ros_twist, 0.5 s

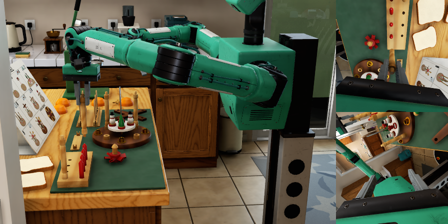R 454 -254 238, -16 90 -41, -15 -44 -89, 80. L 667 194 215, 0 -1 -100, 99 -17 1, 18. Base. Camera 529 1628 632, -9 -95 -30, -100 10 1

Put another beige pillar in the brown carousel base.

right_twist: {linear: {x: 0.000, y: -0.001, z: 0.000}, angular: {x: 0.00, y: 0.00, z: 0.00}}
right_gripper: {position: 0.080}
left_twist: {linear: {x: -0.114, y: -0.229, z: -0.036}, angular: {x: 0.00, y: 0.00, z: 0.00}}
left_gripper: {position: 0.009}
cmd_vel: {linear: {x: 0.000, y: 0.000}, angular: {z: 0.000}}
